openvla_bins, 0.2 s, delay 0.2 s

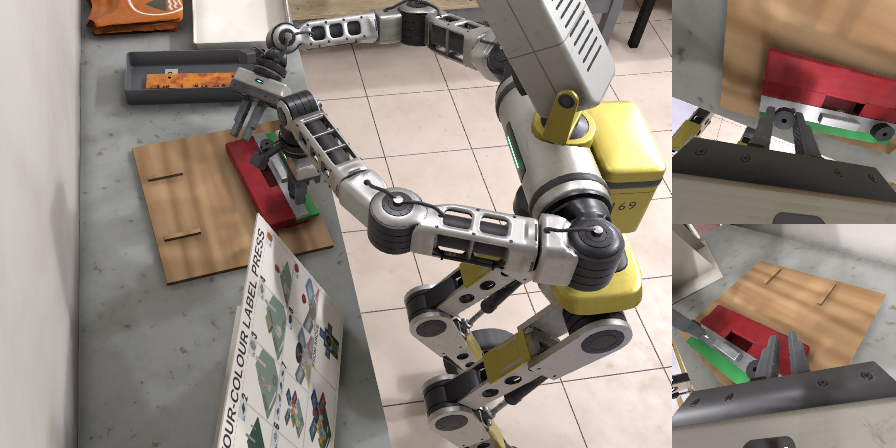R -190 -183 1762, -40 91 -6, -89 -38 26, 14. L -75 -62 1682, -5 64 76, -40 -71 58, 26. Base. Camera 1314, 5 -64 -77

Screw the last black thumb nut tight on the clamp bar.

128 128 128 128 128 128 33 127 127 129 129 125 125 38 128 128 128
